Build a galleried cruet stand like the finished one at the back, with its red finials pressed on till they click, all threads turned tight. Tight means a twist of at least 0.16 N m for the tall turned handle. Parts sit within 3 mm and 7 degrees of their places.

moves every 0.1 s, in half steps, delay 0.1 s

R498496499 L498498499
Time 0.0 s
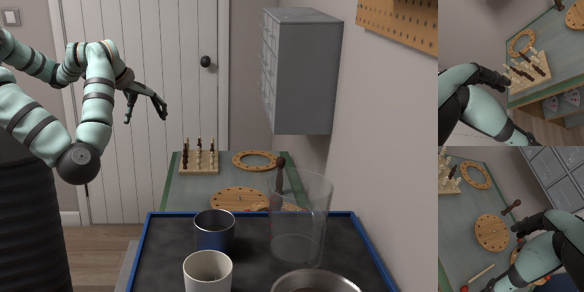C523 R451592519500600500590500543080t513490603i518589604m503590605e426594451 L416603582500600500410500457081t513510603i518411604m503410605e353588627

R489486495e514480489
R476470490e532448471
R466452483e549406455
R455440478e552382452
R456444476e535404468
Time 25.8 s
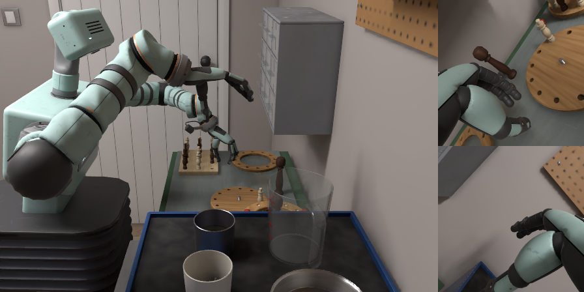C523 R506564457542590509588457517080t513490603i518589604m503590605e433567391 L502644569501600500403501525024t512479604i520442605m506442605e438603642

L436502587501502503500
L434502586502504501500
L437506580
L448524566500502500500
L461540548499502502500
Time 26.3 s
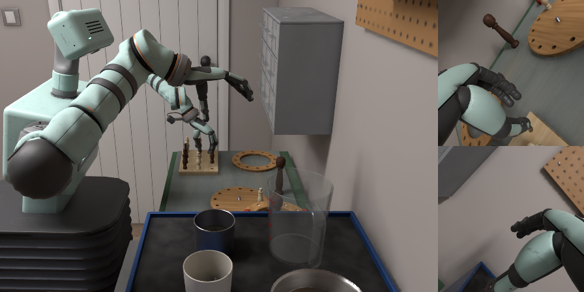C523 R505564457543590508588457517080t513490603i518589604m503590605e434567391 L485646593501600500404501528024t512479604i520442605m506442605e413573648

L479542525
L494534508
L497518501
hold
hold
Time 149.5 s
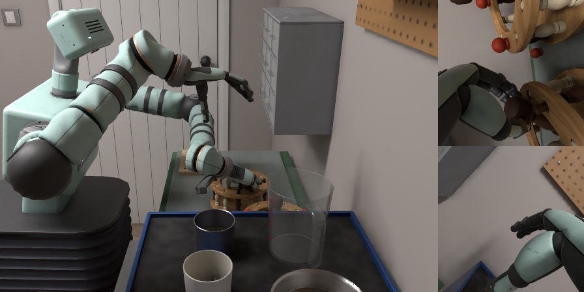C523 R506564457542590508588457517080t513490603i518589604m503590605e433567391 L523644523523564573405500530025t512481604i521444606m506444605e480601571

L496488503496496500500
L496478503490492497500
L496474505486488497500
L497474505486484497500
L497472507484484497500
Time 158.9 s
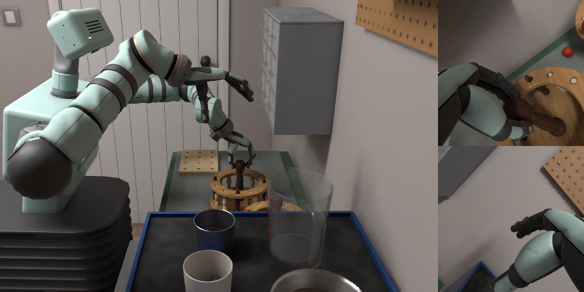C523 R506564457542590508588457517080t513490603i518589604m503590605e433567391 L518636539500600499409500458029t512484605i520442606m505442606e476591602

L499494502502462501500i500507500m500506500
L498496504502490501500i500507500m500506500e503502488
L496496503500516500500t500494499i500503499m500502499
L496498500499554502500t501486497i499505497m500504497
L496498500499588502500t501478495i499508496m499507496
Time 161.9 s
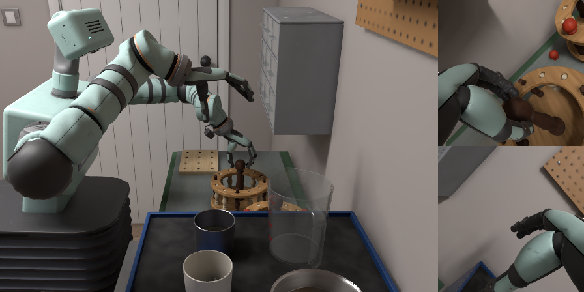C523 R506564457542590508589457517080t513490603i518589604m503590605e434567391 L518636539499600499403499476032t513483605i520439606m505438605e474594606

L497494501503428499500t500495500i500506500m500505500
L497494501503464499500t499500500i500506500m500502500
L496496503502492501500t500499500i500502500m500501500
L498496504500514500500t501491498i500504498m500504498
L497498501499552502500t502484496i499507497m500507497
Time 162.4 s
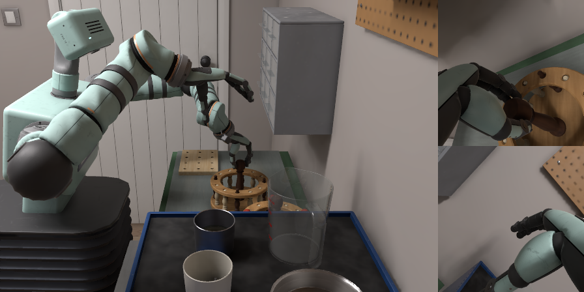C523 R506564457542590508589457517080t513490603i518589604m503590605e433567391 L518636539501600500414500448028t512482605i520443606m505441605e477588599

L496498500499588502500
L496498503500604500500t501484496i499508498m500508498
L497498501501606498500t501483496i499509498m500509498
L498496499498606499500t501481494i499510497m499509497
L498496499498606499500t501479494m499510497
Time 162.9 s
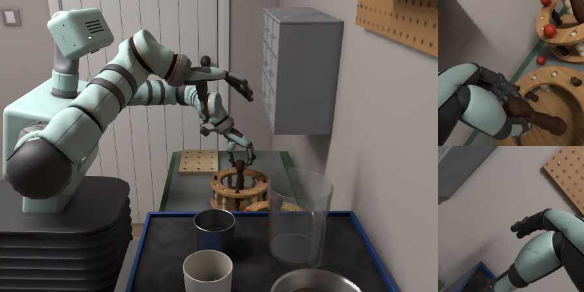C523 R506564457543590508588457517080t513490603i518589604m503590605e433567391 L517636539499600500407499538025t514480604i520444605m505442605e467601616

L497498501498606499500e481530517
L498498499500606500500t501484496i498507498m500507498
L498496499499606502500t500495499i499502499m500502499
L498496499497600501500t499500500i500499500m500499500
L499496497497570501500t499501500i501499500m500498500
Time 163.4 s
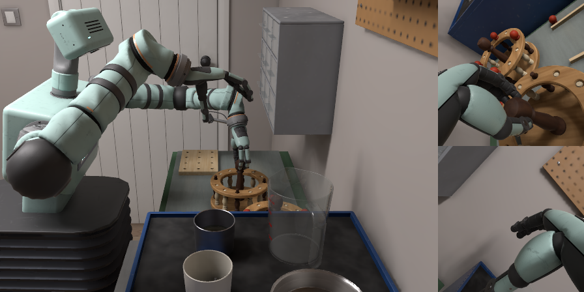C523 R506564457542590508588457517080t513490603i518589604m503590605e433567391 L517636539501600500481500598026t515481605i520443605m504442605e467606615

L498496499499530502500t499502500i500498500m500497500
L498496499500470500500t499502500i500498500m500497500
L498498499500418500500t499503499i500496500m500496500e481494531
L497496501500396500500t499503499
L495496502500392500500i500498500
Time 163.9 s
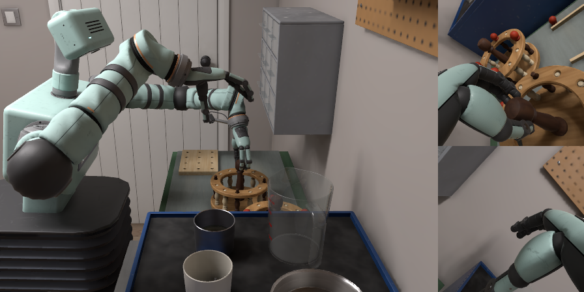C523 R506564457543590508588457517080t513490603i518589604m503590605e433567391 L517636539500600501446500584034t514485604i521439605m505438605e465604618

L497496501500390500500t499500500i500498500e510480494
L500498500498390499500i499498500m501499500
L502498501498390499500
L499496502500390500500t500497500i499503500m501502500
L499494502500390500500t500495500i500504500m500505500
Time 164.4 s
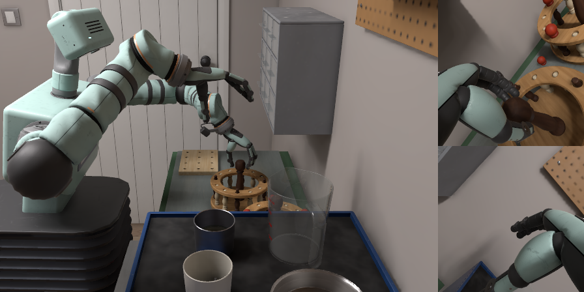C523 R506564457542590508589457517080t513490603i518589604m503590605e433567391 L517636539499600499400499496036t513485604i520438605m505437605e471597610

L499494502503396499500i500504500
L497496501503428499500t500496500i500504500m500505500
L497496501502464501500t500501500i500504500m500505500
L498496504500492500500i500504500m500499500
L498496504500514500500t500496500i500501500m500502499
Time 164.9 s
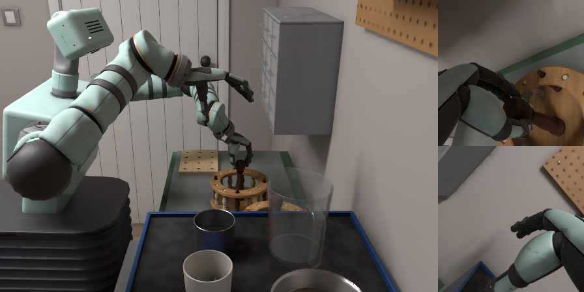C523 R506564457542590508589457517080t513490603i518589604m503590605e433567391 L518636539501600500417500445028t513483604i520443605m505442606e477587598

L497498501499552502500t501487498i499504499m500505498
L496498500499588502500t501482496i499507498m500508497
L496498503500604500500t501482495i499509497m500509497
L497498501501608498500t500482495m499510497
L497498501499606497500
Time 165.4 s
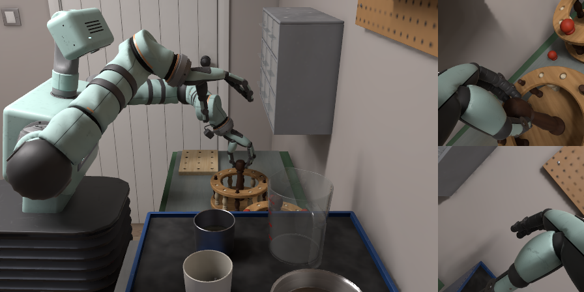C523 R506564457542590508588457517080t513490603i518589604m503590605e433567391 L517636539499600500402499518024t514480604i520444605m505442605e469600613

L499498502498606499500
L499498502498608499500
L500496500498608499500t499487497i499506499m501507498
L500496500498606499500t500495499i500502499m500502499
L500496500498600499500t500501500i500499500m500499500e521520461
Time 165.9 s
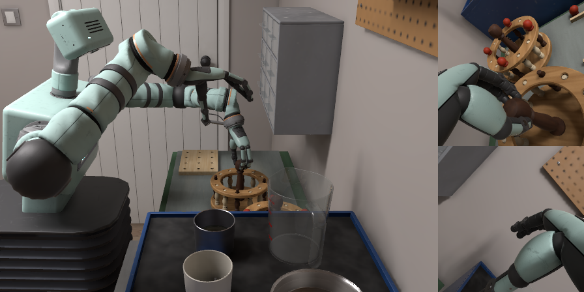C523 R506564457543590508588457517080t513490603i518589604m503590605e433567391 L517636539500600501463499593025t514480604i520444605m505443605e466605617

L498496499498572499500t500501500i500498500m500498500
Lt499501500i500498500m500498500
L498496499500470500500t498501500i500497500m500497500
L500498500500418500500t498502500i500496500m500496500
L499498502500396500500i500497500
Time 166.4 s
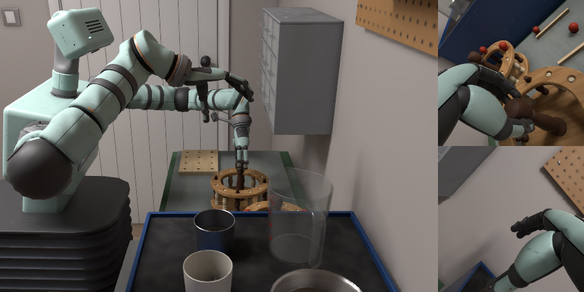C523 R506564457542590508588457517080t513490603i518589604m503590605e433567391 L518636539500600501464499593032t514484605i521440605m505439605e466605617

L497496501498392499500t499502499
L497496501498392499500t499501499i500498500e510482494
L499496502497390501500t499500500
L502496501500390500500m501499500
L500496500500390500500t499497500i499502500m501502500
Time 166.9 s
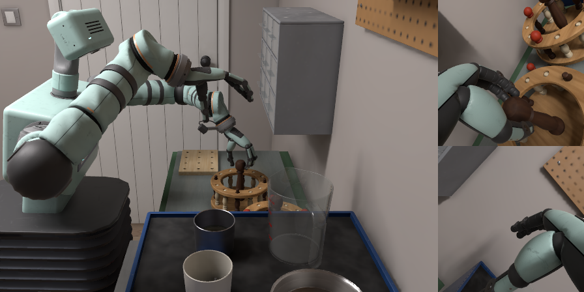C523 R506564457542590508589457517080t513490603i518589604m503590605e434567391 L517636539499600500401500517036t513485604i521437605m505437605e469598614

L497496501500390500500t500495500i499504500m501504500
L498496504503396499500t500495500
L498496504503428499500t500496500i500503500m500505500
L497494501502464501500t500499500i500503500m500505500
L497496501502492501500i500499500m499500500
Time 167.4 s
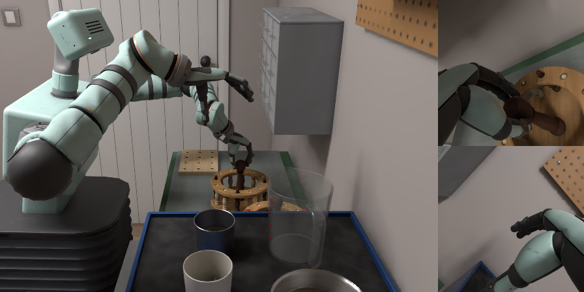C523 R506564457542590508589457517080t513490603i518589604m503590605e434567391 L518636539500600500417500445028t513481604i520441605m506441606e477586598

L498496504500514500500t501492499i500502500m500503499
L497498501499552502500t502484496i499505499m500506497
L497498501499588502500t501489497i500504499m500505498
L497498501500604500500t500489497i499505499m500506498
L497498501499606497500t499488497i499506499m500508498
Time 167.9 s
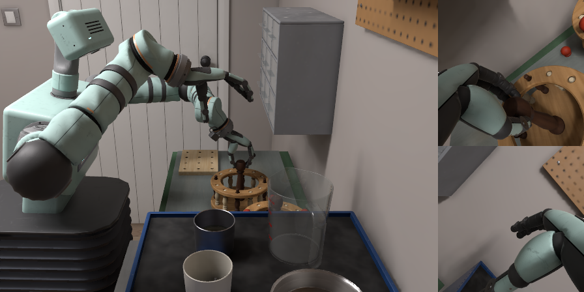C523 R506564457542590508588457517080t513490603i518589604m503590605e433567391 L517636539499600500400499498025t514479604i520442605m505441605e471597610

L497498501498606499500t499485496m500508497
L498496499498606499500t500483495i499507498m500509497
L498496499498608499500t500482495
L498498499498606499500t500486497i500505499m500507498
L498496499498606499500t500495499i500502500m500502499
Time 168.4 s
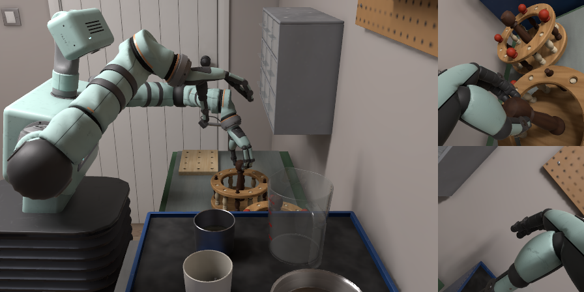C523 R506564457542590508588457517080t513490603i518589604m503590605e433567391 L517636539500600500445500584025t514479604i519443605m505441605e465604618

L498496499500600500500t500501500i500499500m500499500
L499496497500570500500t500501500i500498500m500498500
L497496496497538501500t499502500i500498500m500498500
L496498498499516502500t499501500i500497500m500497500
L497498501t499501499i500497500
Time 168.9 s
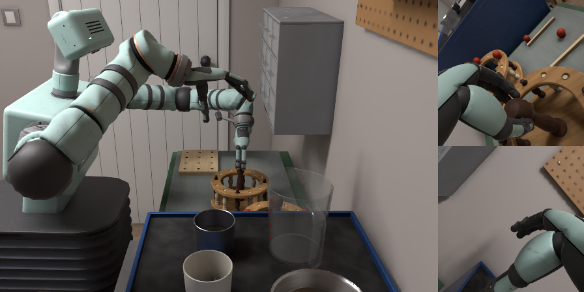C523 R506564457542590508588457517080t513490603i518589604m503590605e434567391 L517636538500600499498501600031t515483605i520440605m505439605e468606612

Lt499501499m500498500
Lt498501499
L497496501501492498500
L497496501501454498500t499500500e487504518
L499498502500412500500
L499498502500394500500
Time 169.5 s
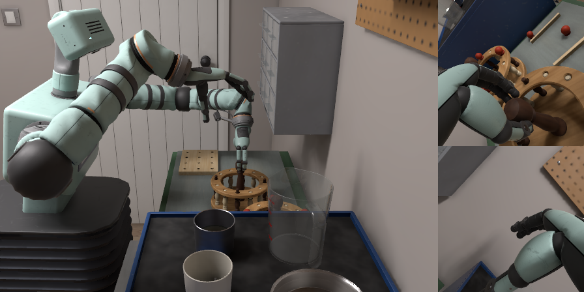C523 R506564457542590508589457517080t513490603i518589604m503590605e433567391 L518636539500600501473499596034t513484604i520438605m505437605e466605617

L500496500500392500500t500500501i500499500
L501496498498392499500
L502496501498390499500e522482473
L501496503498390499500t500501500m500499500
L499496502500390500500t500497500i500502500m500502500
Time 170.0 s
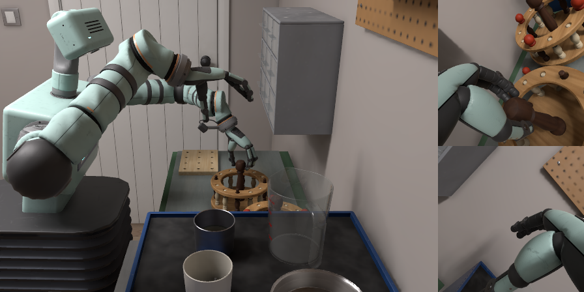C523 R506564457542590508588457517080t513490603i518589604m503590605e433567391 L518636539499600500404499527035t513484605i520437605m505437605e469598613

L497496501500390500500t500495500i500504500m500505500
L497496501503396499500
L499496502503428499500t499498500i500504500m500505500
L499494502502464501500t500501500i500504500m500505500
L498496504500490500500i500504500m500500501
